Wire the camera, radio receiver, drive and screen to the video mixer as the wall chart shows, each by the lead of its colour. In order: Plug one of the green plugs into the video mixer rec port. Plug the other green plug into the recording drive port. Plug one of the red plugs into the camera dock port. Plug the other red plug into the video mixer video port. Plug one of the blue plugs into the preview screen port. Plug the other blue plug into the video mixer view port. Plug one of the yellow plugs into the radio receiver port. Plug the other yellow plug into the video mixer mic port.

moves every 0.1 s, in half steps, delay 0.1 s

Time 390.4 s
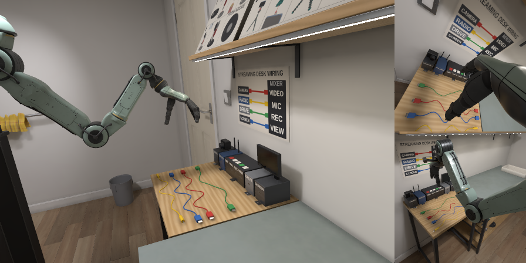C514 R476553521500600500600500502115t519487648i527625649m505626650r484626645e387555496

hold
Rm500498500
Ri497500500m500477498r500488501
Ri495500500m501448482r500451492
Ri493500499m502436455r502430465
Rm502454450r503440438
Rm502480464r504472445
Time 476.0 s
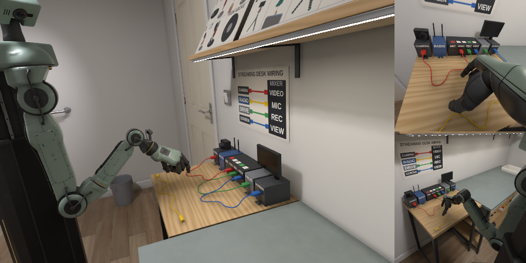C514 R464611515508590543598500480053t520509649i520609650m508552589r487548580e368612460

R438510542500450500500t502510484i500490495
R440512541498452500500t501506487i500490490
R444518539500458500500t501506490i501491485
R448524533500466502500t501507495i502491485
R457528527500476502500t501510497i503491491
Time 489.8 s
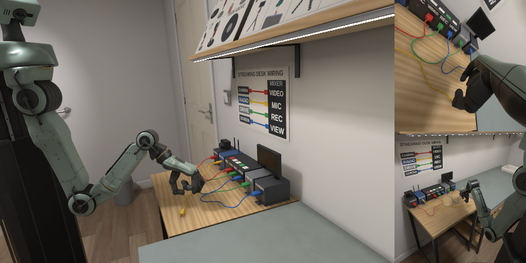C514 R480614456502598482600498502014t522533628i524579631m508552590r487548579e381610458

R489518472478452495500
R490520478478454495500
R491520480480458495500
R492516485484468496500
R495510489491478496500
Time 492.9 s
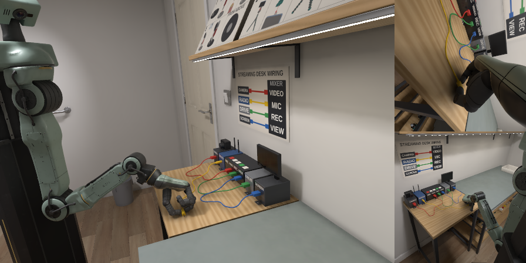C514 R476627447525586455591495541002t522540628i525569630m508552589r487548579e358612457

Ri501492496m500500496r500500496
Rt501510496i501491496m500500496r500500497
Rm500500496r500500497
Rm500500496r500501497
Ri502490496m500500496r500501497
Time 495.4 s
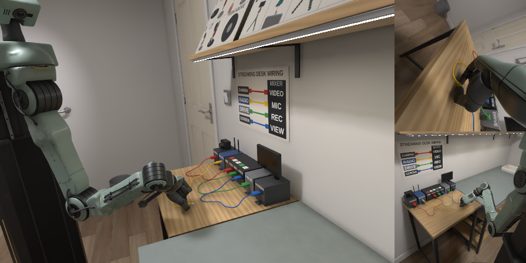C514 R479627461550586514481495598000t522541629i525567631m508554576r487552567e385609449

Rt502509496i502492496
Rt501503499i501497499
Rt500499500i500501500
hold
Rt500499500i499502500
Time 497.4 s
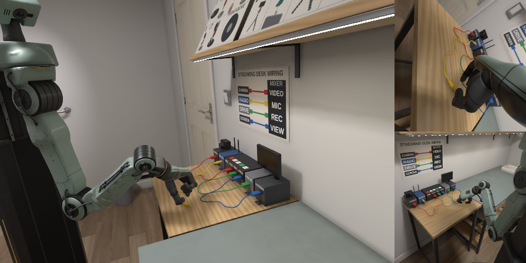C514 R479619461531594488549495587012t523535628i523578630m508552589r487549580e379610453

R500496500513554509500
R500500500514554507500
R500498500514552507500
R500500498514552507500
R501500498516552506500
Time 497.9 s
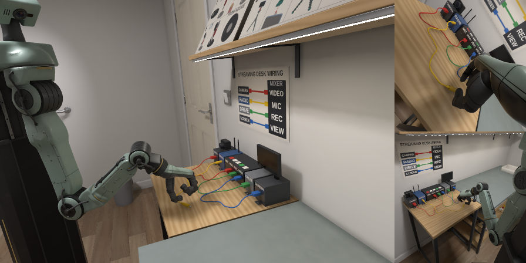C514 R478619460518598488583491554012t523535628i523578630m508552589r487549580e374611455

R500500498516552506500
R500500498514552507500
R500500498514554507500
R500498498514554507500
R500498498514552507500
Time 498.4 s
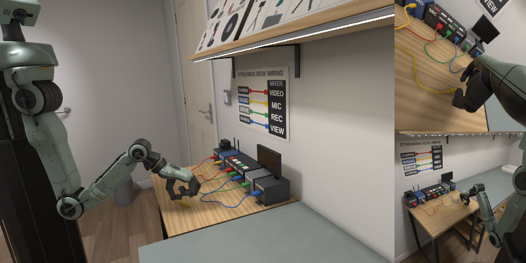C514 R478619460507600497600493504012t523535628i523578630m508552589r487549580e372611457

R498500499516552504500
R494502499514552499500
R492502500513552493500
R492504500512552489500
R492504500509554487500
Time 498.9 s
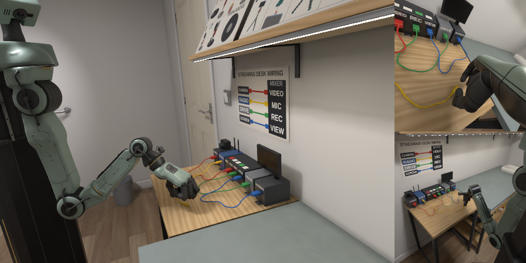C514 R476619460512599509586494450012t523535628i523578630m508552589r487549580e369611458

R490504500509554487500
R490504500511552487500
R490504500511552487500
R490504502511552487500
R492504502512554489500
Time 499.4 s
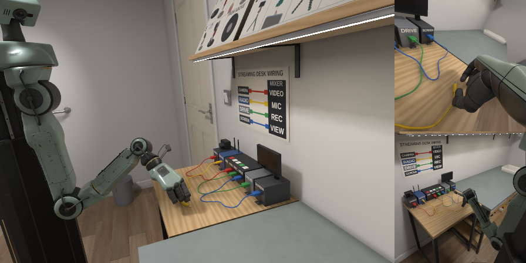C514 R474620460527596509553492416011t523535628i523578630m508552589r487549580e367612458

R492504502512554489500
R492504502510550489500
R492504502510546489500
R494502501508534492500
R496502501505520497500
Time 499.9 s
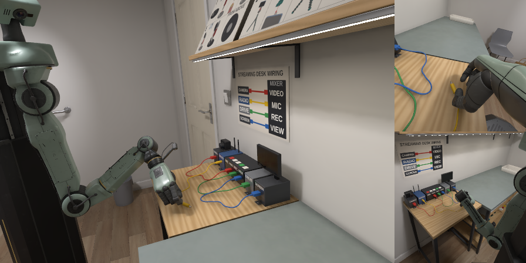C514 R472621460542591501506499400011t523535628i523578630m508552589r487549580e372611461

R498502500502510500500
hold
hold
hold
R509506504499510496500
R516514506500520492500
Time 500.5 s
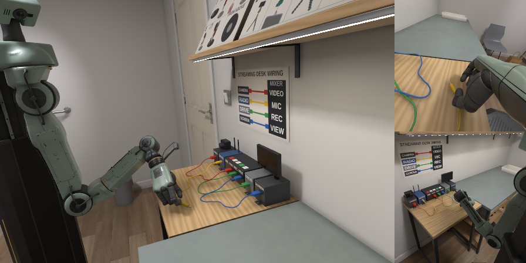C514 R472621460543590500500500400011t523535628i523578630m508552589r487549580e374611462

R518524508500528490500
R517528510500530490500
R510524508498524492500
R503518503499516494500
R500510500
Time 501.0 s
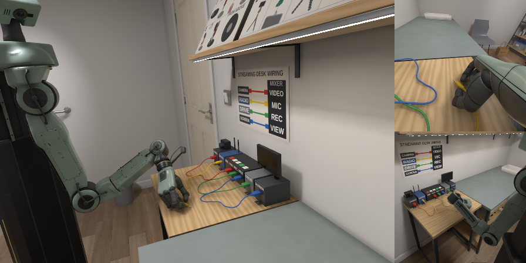C514 R477627462549587488477499403011t523535628i523578630m508552589r487549580e379610465

hold
R500502498500500500500
hold
Ri500499500
Rt499503500i500495500
hold
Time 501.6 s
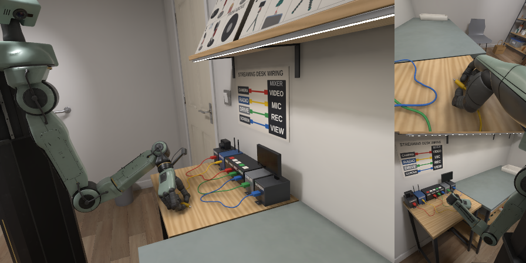C514 R477628462550586486474500403011t523535628i523578630m508552589r487549580e380610465

Rt499504500i500495500
Ri500495500
hold
Rt500502500i501495500
Rt499499500i500499499
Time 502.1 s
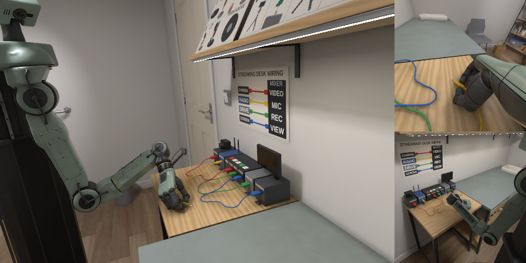C514 R477628462550586486474500403004t523539628i524571631m508552589r487549580e380610465

Rt500503498i501495497m500500497r500500498
Rt500507496i501493495m500500496r500500496
Rt501509496i502492496
Rt501508498i501494498m500500496r500500496
Rt501505499i501495499m500500496r500500497
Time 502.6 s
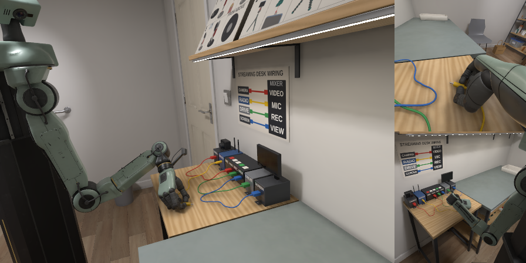C514 R477628462550586486474500403000t523541627i525567629m508552585r487549575e379610465

Rt501505499m500500496r500500497
Rt501506498i501494497m500500496r500501497
R502500500t501508497i501492496m500500496r500501497
R502492500498494500500r500501497
R502482501496488501500m500501497r500501497
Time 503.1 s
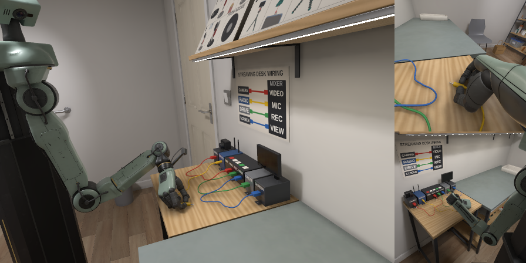C514 R477627462550586487476499403000t522542627i525567630m508553579r487550570e379610465

R505468513492480502500t501505499i501495498m500501497r500501497
R513456526490474502500t501504499i501496499
R524450548488472503500m500501499r500501499
R536452570488472501500
R543466582490476500500t501505499i501495498
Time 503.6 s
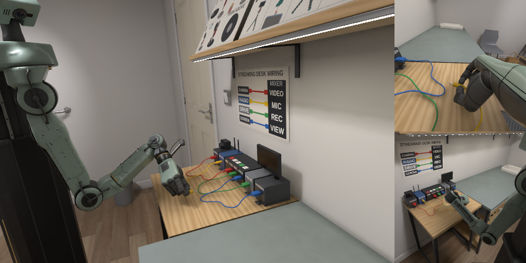C514 R482616472550586490500489401000t522542628i525567631m508554576r487551567e383609469

R545482590492480500500t501506498i501494497
R546494594494482499500t501507497i501493496
R548502595496484499500t502508496i501492495
R548506595496484499500t502509496i501491495
R548508595496484499500t502511495i502490494
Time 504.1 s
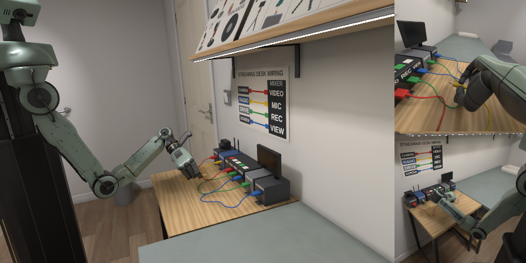C514 R494614496551585492514482403000t522542628i525567631m508554576r487551567e392605479

R548508593496484499500i502489494
R546508588498484499500
R544510570498488499500
R543512549500492498500
R540512527500494500500
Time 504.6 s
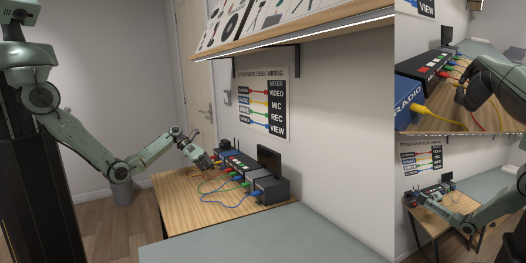C514 R509617520553585495527477406000t522542628i525566631m508554576r487551567e404595494

R534514512
R524510506502498500500
R515506502
R507502502t502509496i502491495
Rt502506498i501494497
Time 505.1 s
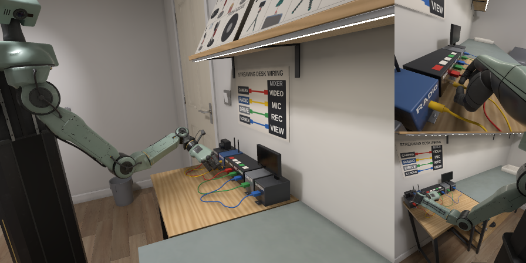C514 R515619522553585496528477407000t522542628i525566631m508554576r487551567e408592496

Rt502505498i501495497
hold
hold
R506498501497500505500
R513496503496500509500
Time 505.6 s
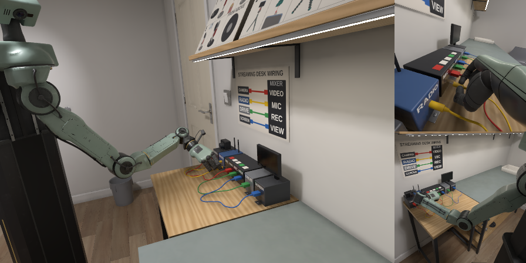C514 R515619522552586495529477407000t523542628i525566631m508554576r487551567e409592497

R511496503498500509500
R507498502
R507498502
R509498502
R509500502
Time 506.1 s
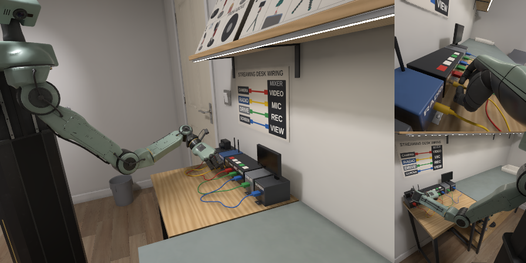C514 R518619523548587494530477407000t523542628i525566631m508554576r487551567e412589498

R507500502
hold
Rt502507497i501494497
Rt502508496i501493496
Rt502509496i502491495
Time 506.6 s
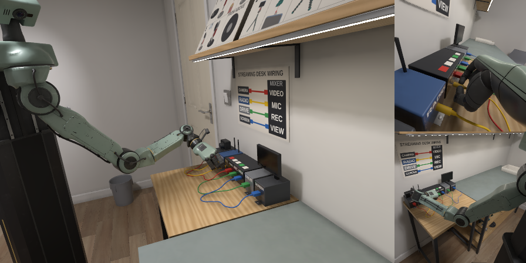C514 R518618523548587494530478407000t523542628i525567631m508554576r487551567e412588499

Rt502512495i502489494
Rt503515492i503485491
R502500501t503516492
R504500501500502500500i503484491
R507500502t503516492
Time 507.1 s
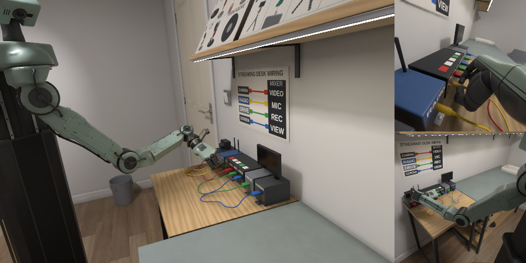C514 R518619523548587494529478407000t523543628i526567631m508554576r487551567e413588499

R507500504
R507498504
R507498502
R509498504
hold
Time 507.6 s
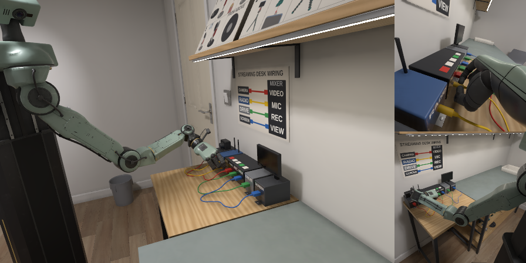C514 R519619523548587494529477407000t522543629i526567632m508554576r487551567e414587499

R509500504
R512500505500502500500
R514498505
R514500505
R514500505
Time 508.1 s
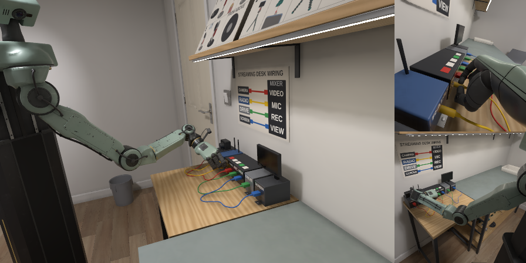C514 R520619524548587493528477407000t521543628i526567632m508554576r487551567e415586500

R514500505
R514500507t506516492i502483489
R516498506
R514498505
hold
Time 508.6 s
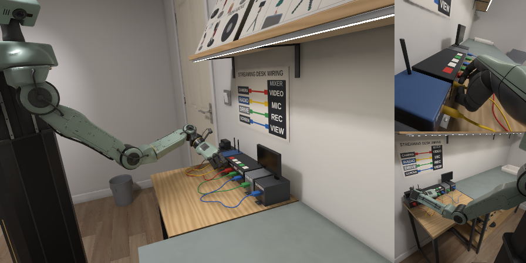C514 R521619524548588493528477407000t521543628i526567632m508554576r487551567e416585501

hold
R507498502t507515492i502485490
R500498500t507514493i502486491
R489498497t507513494
R480498493i502487492
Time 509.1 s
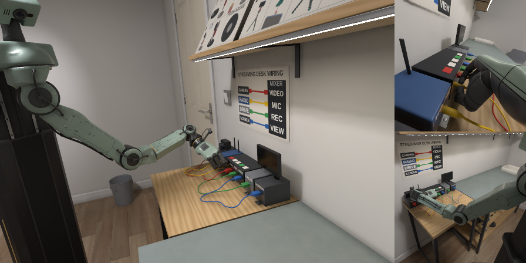C514 R520619524548587493528477407000t523542629i525566631m508554576r487551567e415586500

R475498492t504513494i502488493
R478498493t501512493
R484496494i500487491
Rt500512493i502489493
hold
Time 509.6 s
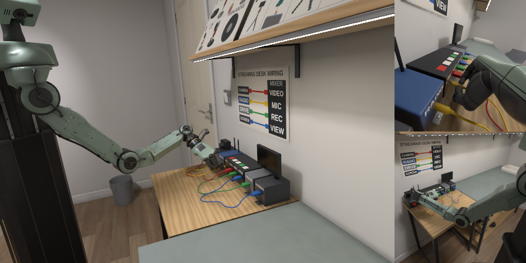C514 R517618523548588493528477407000t526542629i525566631m508554576r487551567e412589499

R500500500t500510495i502491495
R496500501t500512494i502490494
R481502507504500501500t500510495i502491495
R462504513511500503500t499507496i501494496
R437508520516498506500t498506497i501495497
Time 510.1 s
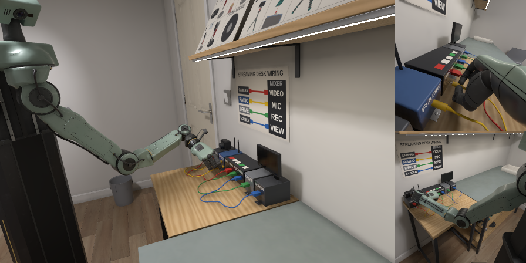C514 R514619524547588495528480406000t526542629i525566631m508554576r487551567e411590498

R417512524519498510500
R418514526519500510500
R428516524516500508500t498508496i501492496
R449522517512500505500t499509495i502491495
R469526510t499510495i502490495
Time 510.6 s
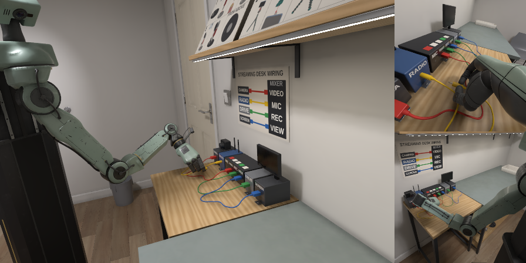C514 R493623531542590511530498405000t524542629i525566631m508554576r487551567e400597494

R483524504503500503500t499509495i502491495
R491516504t498506497i501493497
R496508501
hold
hold
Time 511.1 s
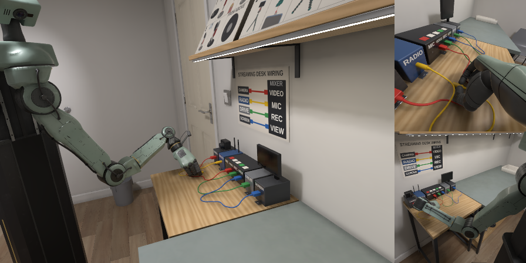C514 R490627533540591513530500405000t523542630i525566632m508554576r487551567e396599493

hold
R500500500t499505497i501495497m500499501r500500501
Rt499499499i500502498m500499506r500498505
Rt499494500i499510499m500499507r500497509
Rt499491501i498513499m500498508r500500508
Rm500497506r500499507
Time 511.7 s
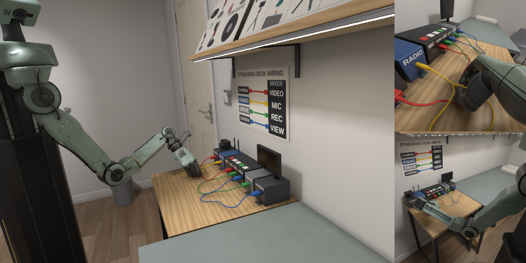C514 R490627533540591513530500405005t523539629i524572630m508553582r487549574e397599493

Rt500496499m500500507
Ri500501500r500499503
Rt500500499
hold
hold
